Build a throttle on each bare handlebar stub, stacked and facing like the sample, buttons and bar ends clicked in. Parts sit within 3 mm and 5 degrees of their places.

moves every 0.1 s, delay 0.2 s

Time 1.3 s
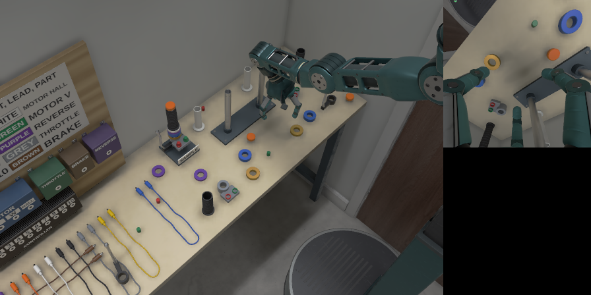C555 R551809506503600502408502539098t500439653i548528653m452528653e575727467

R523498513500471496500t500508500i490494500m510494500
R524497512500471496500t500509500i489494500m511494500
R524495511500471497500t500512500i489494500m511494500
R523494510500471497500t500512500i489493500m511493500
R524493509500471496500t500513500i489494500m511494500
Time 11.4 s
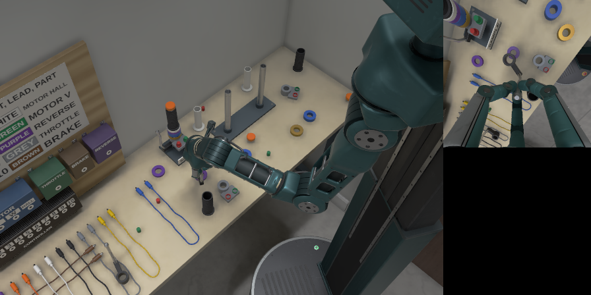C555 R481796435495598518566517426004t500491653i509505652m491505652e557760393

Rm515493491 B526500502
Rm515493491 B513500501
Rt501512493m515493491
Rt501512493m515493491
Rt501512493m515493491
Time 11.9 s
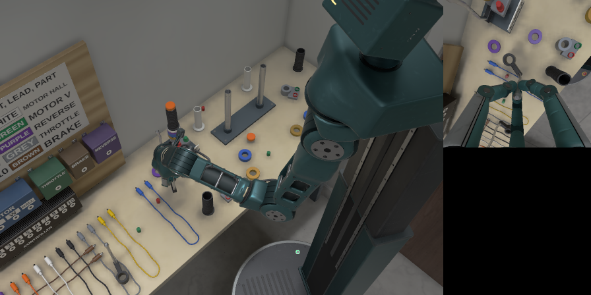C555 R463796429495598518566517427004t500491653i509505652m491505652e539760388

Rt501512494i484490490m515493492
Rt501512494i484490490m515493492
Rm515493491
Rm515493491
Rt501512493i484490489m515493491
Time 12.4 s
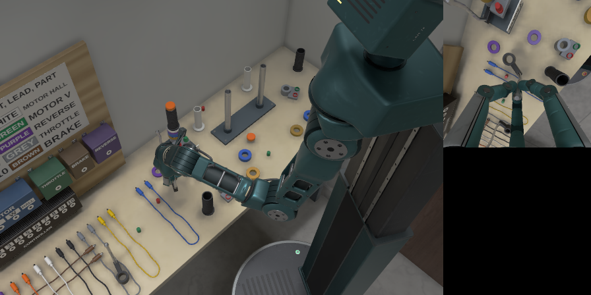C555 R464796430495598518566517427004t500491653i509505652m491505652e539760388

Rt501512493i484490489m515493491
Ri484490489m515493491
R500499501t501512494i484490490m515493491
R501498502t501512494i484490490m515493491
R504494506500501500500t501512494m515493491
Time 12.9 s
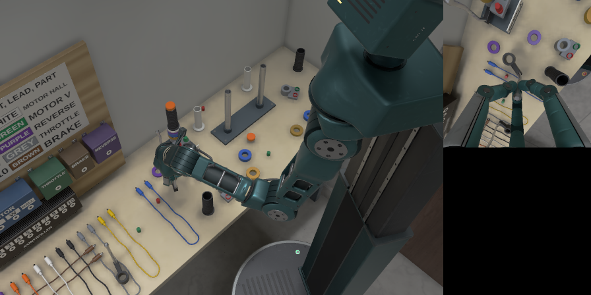C555 R464796430495598518566517427004t500491652i509505652m491505652e539760388

R508489512500503500500i484490489m515493491
R511483519500508500500t501512493i484490489m515493491
R514478524500514500500t501512493i484490489m515493491
R517473529500519499500t501512493i484490489m515493491
R520470533500523499500t501512494i484490489m516493491
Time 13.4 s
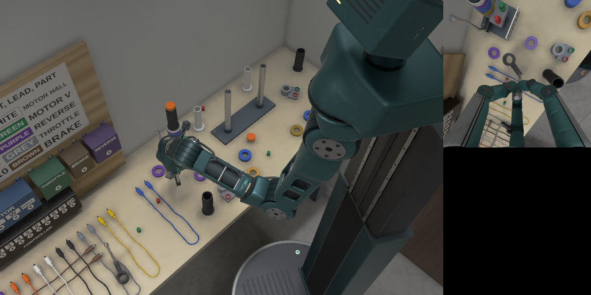C555 R467791435496598518562517423004t500491653i509505652m491505652e539760389

R521468535500526499500t501513493i482489488m517492490
R522468535501527499500t501515492i480488486m519491488
R522467536502527498500t501517490i479487484m521490486
R521467536502527498500t501517490i478487484m521490486
R521467536502527499500t501517490i478487484m521490486
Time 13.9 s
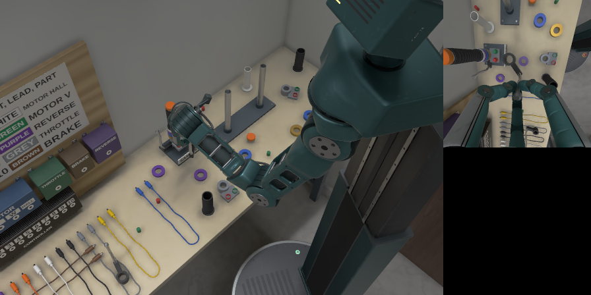C555 R478775452504598518525517405003t500491652i509505652m491505652e529756398

R521469535502526499500t501517490i478487484m521490486
R520470533503523498500t501517490m521490486
R519473530503520498500t501517490m521490486
R515478524502514499500t501517490m521490486
R511483518501508499500t501517490m521490486
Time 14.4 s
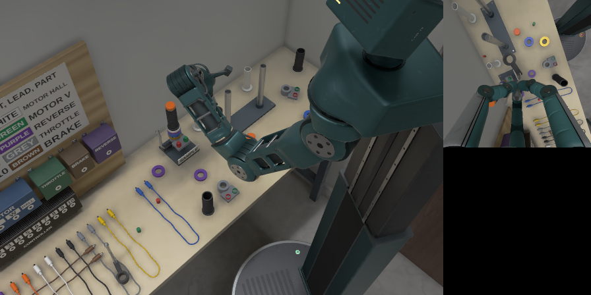C555 R489758471514598517478520404003t500491652i509505652m491505652e518747413

R507489512501503499500t501517490i478487484m521490486
R504494506t501517490m521490486
R502498502t501517490i478487484m521490486
Rt501517490m521490486
Rt501517490i478487484m521490486
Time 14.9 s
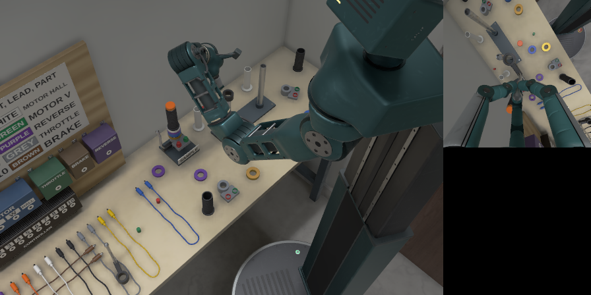C555 R495751480518597517465522409003t500491652i509505652m491505652e515742420

Rt501517490i478487484m521490486
Rt501517490i478487484m521490486
Rt501517490i478487484m521490486
Rt501517490i478487484m521490486
Rt501517490i478487484m521490486
Rt501517490i478487484m521490486
R500500501t501517490i478487484m521490486
R500500503t501517490i478487484m521490486
R499500508t501517490i478487484m521490486
R499502515t501517490i478487484m521490486
R499504520t501517490i478487484m521490486
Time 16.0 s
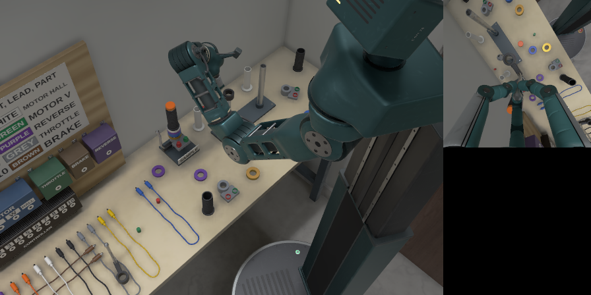C555 R495751481518597517465522409003t500491652i509505652m491505652e515742421

R499506523t501513493i482489488m518492490
R499508517500500500500t501513493i483489488m517493490
R499510509t501515492i480488486m519492488
R499510503t501512494i484490490m516494491
R500509500t501512494m516494491
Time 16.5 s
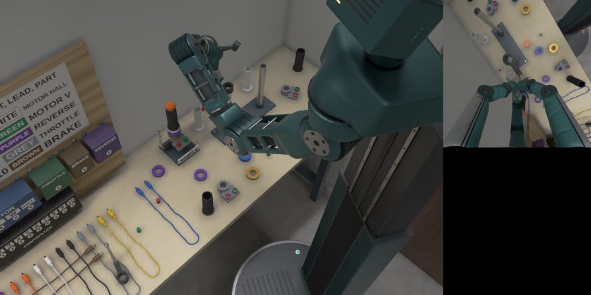C555 R494753490518597516465522409003t500491652i509505652m491505652e515739425

R500509499t501512494m516494491
R500513499t501512493i484490489m515494491
R500520500t501512493i484490489m515494491
R500528500t501512493i484490489m515494491
R500534500t501512494i484490489m516494491
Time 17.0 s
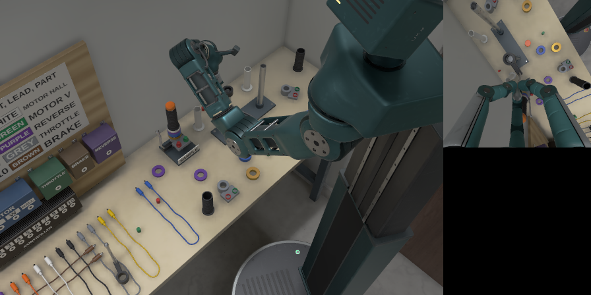C555 R494759491518597517465522409004t500491653i509505652m491505652e517741424

R500538499t501512494i484490489m516494491
R500540499t501513493i482489488m517493490
R500541500t501515491i480488486m519492488
R501540500t501517490i478487484m521490486
R501540500t501517490i478487484m521490486
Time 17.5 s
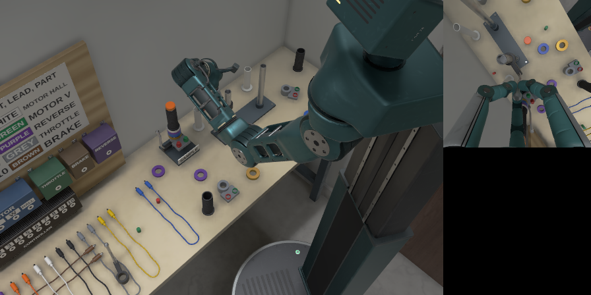C555 R494778491518597516465522409004t500491653i509505652m491505652e521745420

R500537500t501517491i478487484m521490486
R500532500t501516491i478487484m521490486
R500524499t501516491i478487484m521490486
R500518499t501516490i478487484m521490486
R500511500t501516491i479487485m521491487
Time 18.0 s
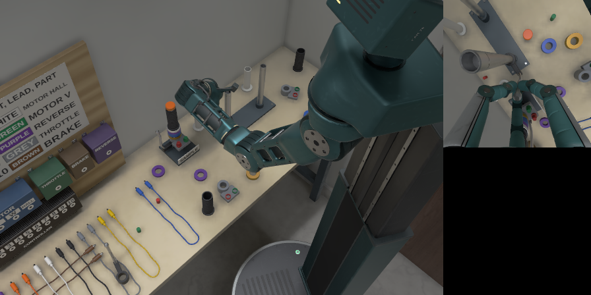C555 R494799491518597516465522409003t500491652i509505652m491505652e523747418

R500505500t501511494i484490489m515494491
R500501500t501511494i484490489m516494491
Rt501511494i484490489m516494491
R500501500t501512494i484490489m516494491
Rt501512494i484490489m516494491
Rt501511494i485491490m514495492
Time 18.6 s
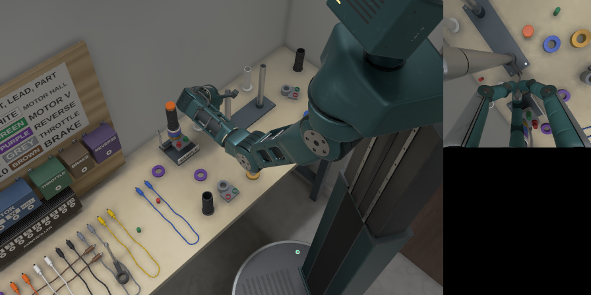C555 R494804491518597517465522409003t500491652i509505652m491505652e523748417

Rt500505498i493496496m507498497
R500500500t500499500i500500501m500500501
Ri501500500m499500500
Rt500498500i501501500m499501500
Rt500498499i502501499m498501499
Rt500496499i503502499m497502499
Rt500490500i508505500m491505500
Rt500487500i510506500m489506500
hold
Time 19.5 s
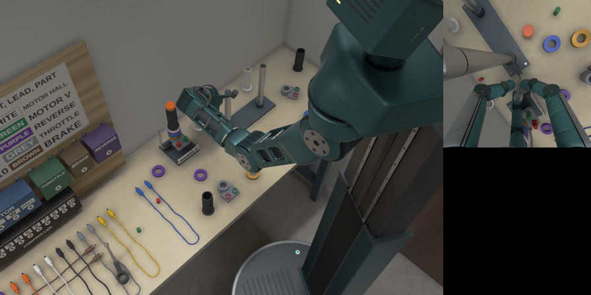C555 R494804491518597517465522409012t500486652i513507652m488507652e523747418

Rt500495500
hold
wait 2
R500498500
R500495499
R498489498
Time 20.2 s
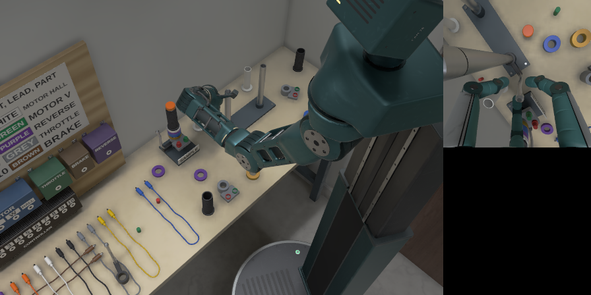C555 R494804491518597517465522409035t500475652i522513652m478513652e523747418

R497483497t500503500i498499500m502499500
R496479496t500502499i498499499
R494479494t500507497i491495496m509495496
R490483488499499500500t500502500i497498500m503498500
R486490481499497500500t500504499i495497498m505497498
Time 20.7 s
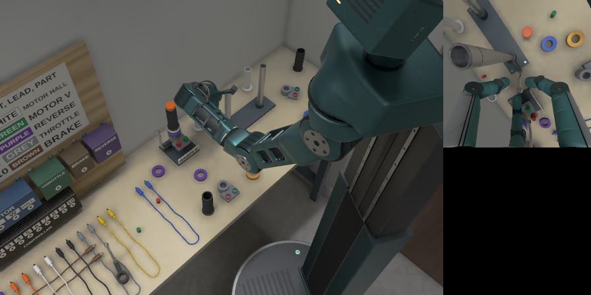C555 R493797490518597517465522409032t500476652i521512652m479512652e523748417

R481499472498492499500t500498502i503502502m497501502
R476505465496487499500t500502499i497498499m503498499
R473510461494483500500t500507497i491495496m509495496
R472513459494480500500t500501500i500500501m500500501
R472515458494478500500t500503500i497498499m503498499
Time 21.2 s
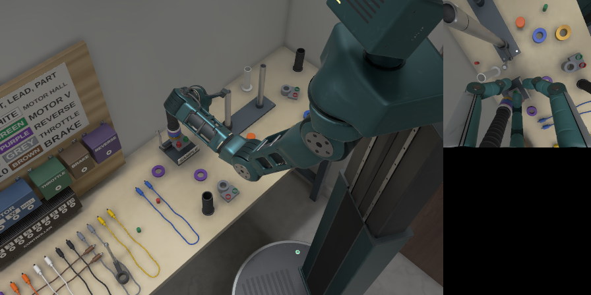C555 R484794478517597516476519405024t500479652i517510651m483510651e522749411

R472516458494478501500t500495503i507504504m493504504
R472517458494478501500i505503502m495503502
R473518458494478501500
R473518458495478502500
R473519458495478502500t500499500
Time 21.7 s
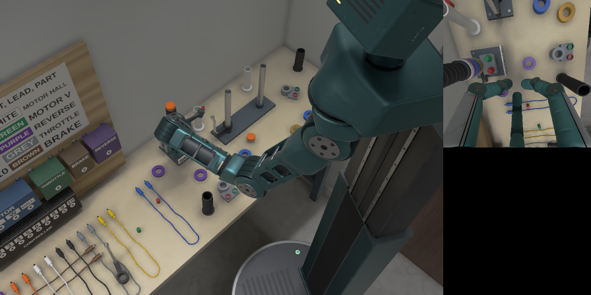C555 R469802455511599511515509402022t500480652i516510652m484509652e523753401

R473519458495478502500
R473519458496478502500
R473519458496478502500
R473519458496478502500
R473519459496478503500
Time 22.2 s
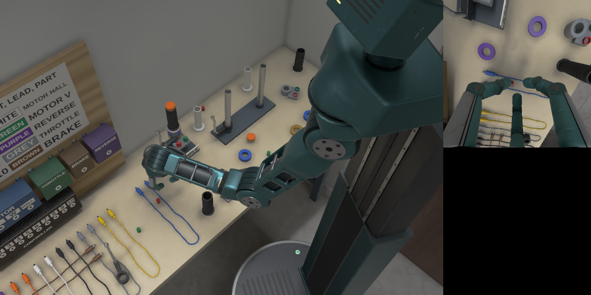C555 R454812432506600506554502416026t500479652i519511652m482511652e523755394

R474519460496479503500
R476517464497483502500
R479516468498488502500
R483513475498493502500
R489510482499497501500
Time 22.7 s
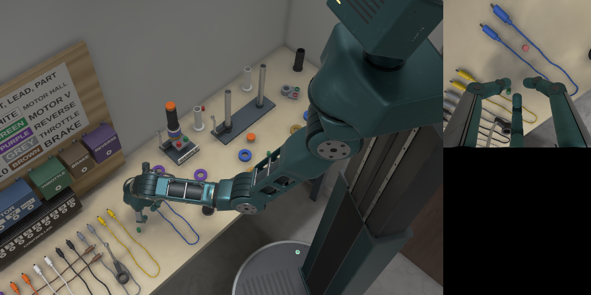C555 R440822410502600501582499442026t500479652i519511652m482511652e518753389

R494507490
R497504496
hold
R500500500
hold
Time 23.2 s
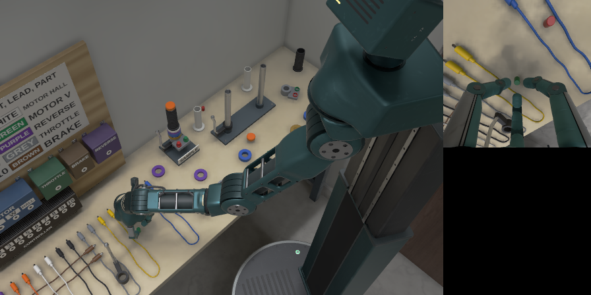C555 R434827402500600500585500448026t500479652i519511652m482511652e512750387

hold
R500500500500499500500
hold
hold
R500502500
R500504501
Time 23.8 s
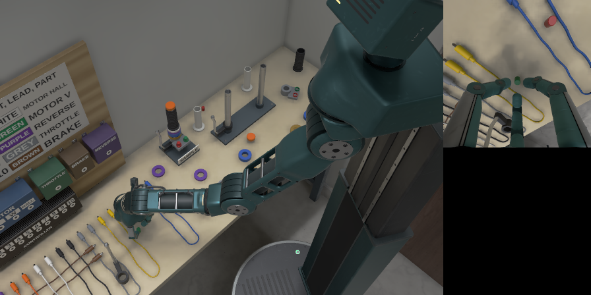C555 R434827402500600500586500448026t500479652i519511652m482511652e512750387

R500508501
R500512500t500503500i498499500m502499500
R500510500t500505500i496498500m504498500
R500506500t500505500
Rt500505500i496498500m504497500
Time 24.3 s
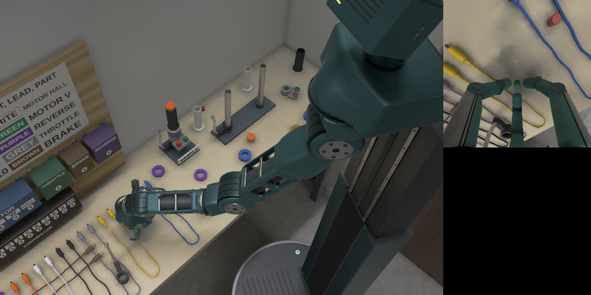C555 R434831402500600500586500448024t500480653i518510652m482510652e510749387

Rt500505500i496498500m504497500
Rt500505500i496498500m504497500
Rt500504500i496498500m505497500
Rt500501500i498499500m501500500
Rt500509495i489494493m511493493
